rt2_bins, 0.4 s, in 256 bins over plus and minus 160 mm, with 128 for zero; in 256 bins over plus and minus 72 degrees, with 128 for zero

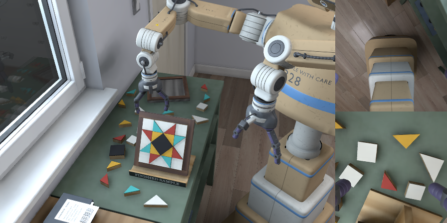R 355 -494 958, -1 1 -100, -81 59 1, 95, tips 0 -58 146, 0 54 147. L 347 -11 1073, 0 0 -100, 0 -100 0, 126, tips 0 75 146, 0 -74 147. Base. Camera 985 342 1730, -52 -61 -60, -75 66 -3

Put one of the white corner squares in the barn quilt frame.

0 149 97 78 128 128 119 114 128 135 128 128 117 128 128 128 128 128 128 128 0 128 128 128 128 128 128 128 128 128
